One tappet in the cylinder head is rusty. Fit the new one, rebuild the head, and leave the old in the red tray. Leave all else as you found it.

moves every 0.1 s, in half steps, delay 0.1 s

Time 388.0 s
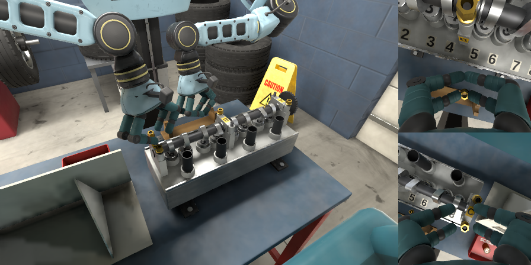C542 R474580339523596482439500421026t519479609i519521609m481521609r481479609e390502340 L498592377519596478427499431000t519506609i519493609m481487609r481513609e553538428

L551396438501492498500
L562422422500492500500
L573448409500492500500
L578474403
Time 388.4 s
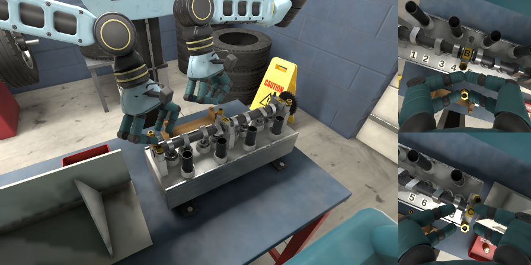C542 R474580339523596482439500421026t519479609i519521609m481521609r481479609e390502340 L505577368521596480430500429000t519506609i519493609m481487609r481513609e555530424

L577490407498494499500
L561506428
L542514451498496499500
L522516474
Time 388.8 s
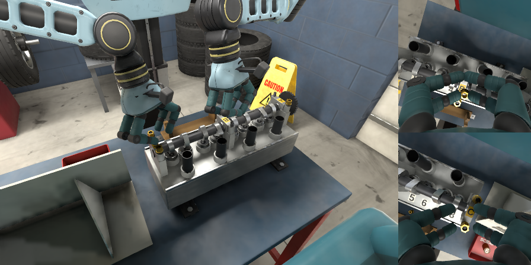C542 R474580339523596482439500421026t519479609i519521609m481521609r481479609e390502340 L518575352521596481433501426000t519506609i519493609m481487609r481513609e555526421

L512512486
hold
hold
hold
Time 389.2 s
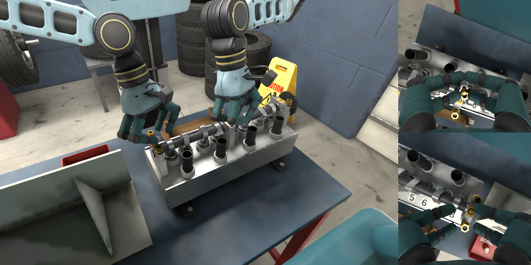C542 R474580339523596482439500421026t519479609i519521609m481521609r481479609e390502340 L520577349522596481433500426000t519506609i519493609m481487609r481513609e555526420

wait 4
L501500503
L501502503
L501504503
L501504503t500500499
L501506503
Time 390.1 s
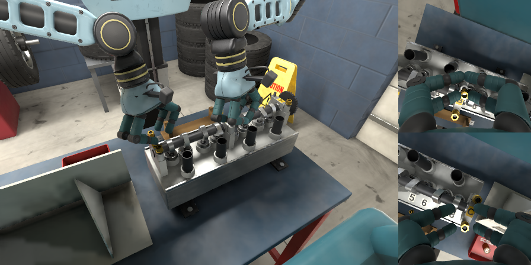C542 R474580339523596482439500421026t519479609i519521609m481521609r481479609e390502340 L520577349522596481433500426000t519506609i519493609m481487609r481513609e555526420

L501506503
L501508503
L499508502t500498500
L498508503500508500500
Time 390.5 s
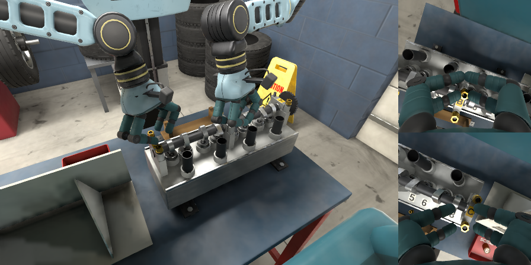C542 R474580339523596482439500421026t519479609i519521609m481521609r481479609e390502340 L521578349522596481433500426000t519506608i519493608m481487609r481513609e555527420

L496506502500520500500
L494506498500544500500
L489504495500570500500t500499499
L487502494499588502500t500500499
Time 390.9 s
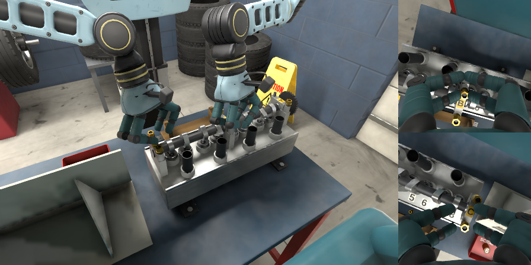C542 R474580339523596482439500421026t519479609i519521609m481521609r481479609e390502340 L520580349521596480429500430000t519506609i519493609m481487609r481513609e555527421

L486500495497590501500
L489500498497566501500
hold
L497498501500516500500
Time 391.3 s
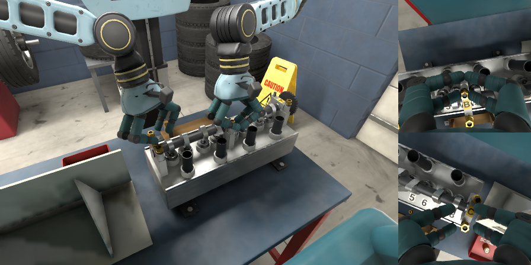C542 R474580339523596482439500421026t519479609i519521609m481521609r481479609e390502340 L518580347508596472404500473000t519506608i519493609m481487609r481513609e559525424

Lt500498500
hold
hold
Lt500499499
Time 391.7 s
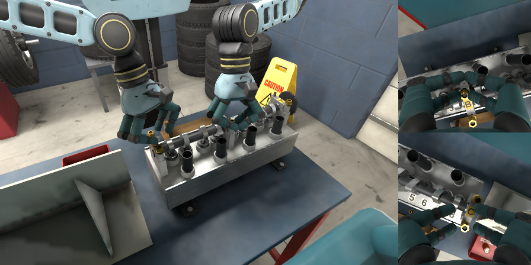C542 R474580339523596482439500421026t519479609i519521609m481521609r481479609e390502340 L517580347506596471402500480000t519506609i519493609m481487609r481513609e559524424

Lt500501499i500500499m500502499r500498499
Lt500507500i500494500m500498499r500502499
Lt500513501i500488501m500493500r500507500
Lt500513501i500487501m500492500r500508500
Lt500509500
hold
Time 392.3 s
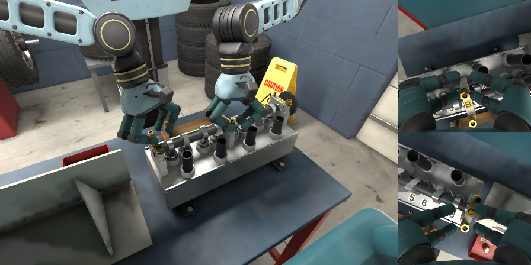C542 R474580339523596482439500421026t519479609i519521609m481521609r481479609e390502340 L517580347506596471402500479017t519517610i519484609m481482609r481518609e559524425

hold
hold
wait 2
L497478512t500499500i500501500m500501500r500499500
L490458529
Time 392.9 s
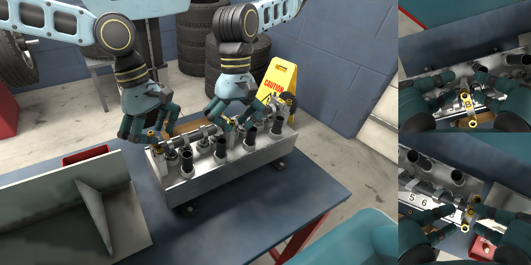C542 R474580339523596482439500421026t519479609i519521609m481521609r481479609e390502340 L517580347506596471402500480026t519521609i519479610m481479609r481521609e559524425

L476456564
L464472596500502500500
L455500624500504500500
L451528633
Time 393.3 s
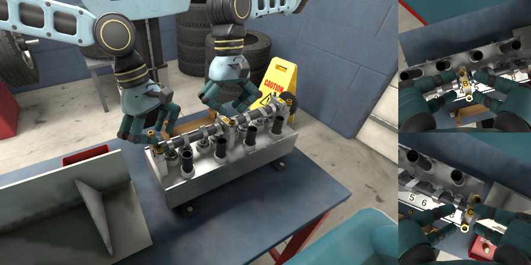C542 R474580339523596482439500421026t519479609i519521609m481521609r481479609e390502340 L513574357506595471402500480024t519520609i519480609m481480609r481520609e562523428

L454564626502504501500
L460596610502504501500
L465620592502506501500
L470632581503506499500
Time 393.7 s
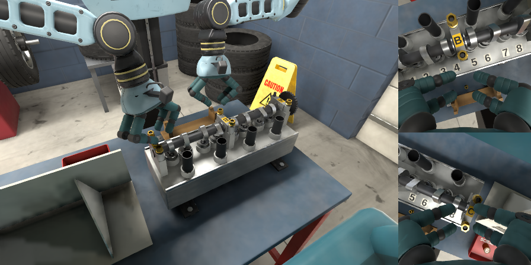C542 R474580339523596482439500421026t519479609i519521609m481521609r481479609e390502340 L506585377505595470402500482024t519520609i519480609m481480609r481520609e565527437

L475640563
L482642548500504500500
L490632529
L496616517
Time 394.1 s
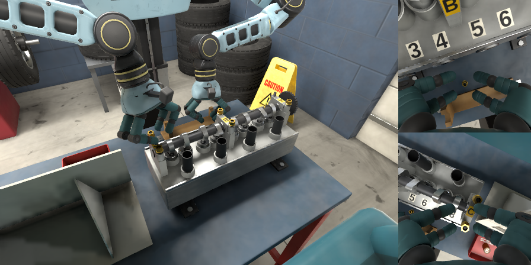C542 R474580339523596482439500421026t519479609i519521609m481521609r481479609e390502340 L503605386505596471401500484024t519520609i519480609m481480609r481520609e562536443

L497588508
L499562504
L499536502
L499520502
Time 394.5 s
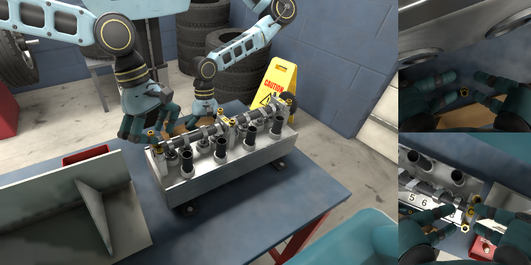C542 R474580339523596482439500421026t519479609i519521609m481521609r481479609e390502340 L502622387504596471401500485024t519520609i519480609m481480609r481520609e559542444

hold
hold
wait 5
Lt500495500i500505500m500505500r500495500
hold
